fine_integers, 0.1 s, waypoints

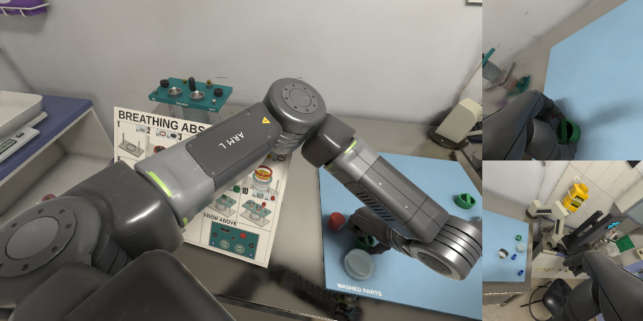R 366 -388 483, 0 0 -100, 100 0 0, 96, tips 15 -12 123, 21 106 124, 4 106 125, -13 107 122, -28 104 102. L 440 -4 30, 0 0 -100, -61 -79 0, 23, tips 15 -19 125, 15 -71 126, 6 -43 74, -10 -40 66, -21 -39 60. Base. Head 41 45. Camera 54 50 552, 53 47 -71, 66 -75 0
36561,-38792,48273,-22203,-22205,-14,9600,1496,-1207,12305,2110,10566,12424,396,10633,12532,-1254,10669,12162,-2815,10436,10222,44047,-414,3008,-29718,10088,-38,2316,1535,-1880,12451,1513,-7074,12585,636,-4318,7434,-962,-4043,6565,-2140,-3905,5964,0,0,0,7196,7868

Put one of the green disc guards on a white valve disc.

36553,-38765,48281,-22194,-22206,1,9600,1492,-1200,12307,2113,10562,12425,393,10631,12533,-1256,10666,12164,-2816,10434,10224,44042,-440,3083,-29751,10118,-87,809,1533,-2156,12440,1518,-6723,12564,633,-4341,7368,-974,-4015,6548,-2088,-3927,5811,3,1,-6,7193,7867
